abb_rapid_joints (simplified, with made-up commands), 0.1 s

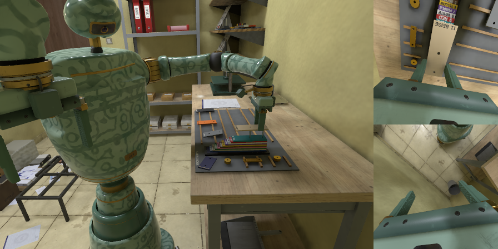R joints 134 67 -100 113 164 -136 99, 386 -334 283, 0 0 -100, 0 100 0, 110. L joints 102 49 -95 84 129 -109 103, 541 312 122, -1 0 -100, -53 85 1, 44. Torso joints 334. Base. Camera 753 -461 463, -53 75 -40, 82 56 -5
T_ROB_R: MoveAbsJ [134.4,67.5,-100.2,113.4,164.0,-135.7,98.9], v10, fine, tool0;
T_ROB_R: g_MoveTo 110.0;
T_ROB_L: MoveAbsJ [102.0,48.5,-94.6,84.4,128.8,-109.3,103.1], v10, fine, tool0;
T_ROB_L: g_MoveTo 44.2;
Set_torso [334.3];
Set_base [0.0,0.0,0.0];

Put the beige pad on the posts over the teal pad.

T_ROB_L: MoveAbsJ [101.3,48.5,-94.5,84.2,128.0,-108.6,102.6], v30, fine, tool0;
T_ROB_L: g_MoveTo 35.1;
